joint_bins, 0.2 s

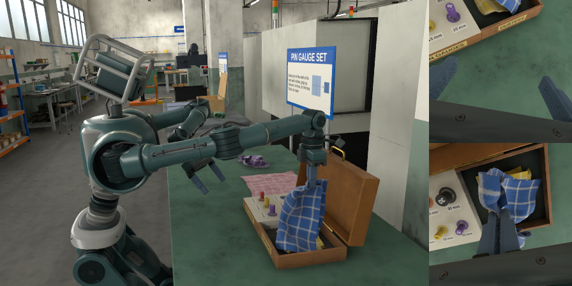R joints 102 18 -101 38 -78 94 -158, 634 -228 215, 0 0 -100, -5 -100 0, 3. L joints 101 13 -98 132 -128 74 -93, 338 -81 188, 52 -43 -74, -65 -76 -2, 110. Torso joints 366. Base. Camera 169 -1176 634, 16 95 -26, 98 -17 -5

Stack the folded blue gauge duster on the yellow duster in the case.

126 130 128 142 128 123 139 0 128 128 128 128 128 128 128 255 128 128 128 128
